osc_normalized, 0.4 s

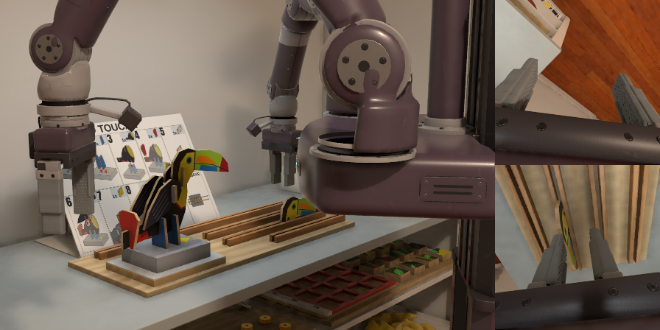R 240 -622 904, -1 0 -100, 82 -57 0, 31. L 452 174 1017, 0 0 -100, 0 100 0, 94. Base. Camera 73 1065 1267, 15 -97 -19, -99 -15 0

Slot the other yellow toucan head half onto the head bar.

[-0.133, 0.034, -0.063, 0.000, 0.000, 0.000, 0.34, 0.000, 0.002, 0.000, 0.000, 0.000, 0.000, -1.00, 0.000, 0.000, 0.000]
